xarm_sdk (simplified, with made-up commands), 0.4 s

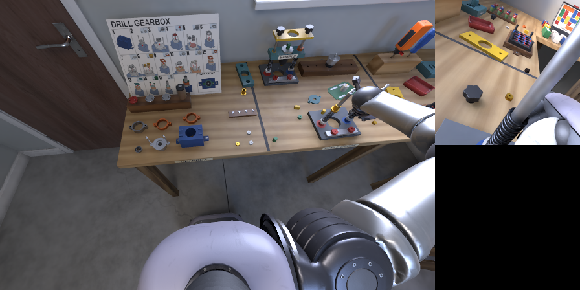R 477 -598 62, 38 -7 -92, -25 -97 -4, 7, tips 14 25 105, 13 53 105, 6 37 56, -8 36 49. Base. Head -6 63. Camera 113 -9 615, 45 -4 -89, -10 -99 0
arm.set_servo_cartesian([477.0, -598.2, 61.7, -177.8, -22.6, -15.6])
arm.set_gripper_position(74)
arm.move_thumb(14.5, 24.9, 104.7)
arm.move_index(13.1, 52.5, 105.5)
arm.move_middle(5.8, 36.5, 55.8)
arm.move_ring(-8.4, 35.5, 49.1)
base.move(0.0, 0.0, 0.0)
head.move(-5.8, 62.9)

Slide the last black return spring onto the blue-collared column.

arm.set_servo_cartesian([476.7, -598.5, 60.8, -177.7, -22.5, -15.6])
arm.set_gripper_position(108)
arm.move_thumb(14.4, 22.0, 104.7)
arm.move_index(13.0, 55.3, 105.6)
arm.move_middle(5.7, 36.5, 56.4)
arm.move_ring(-8.3, 35.5, 49.0)
base.move(0.0, 0.1, 0.0)
head.move(-5.7, 62.8)
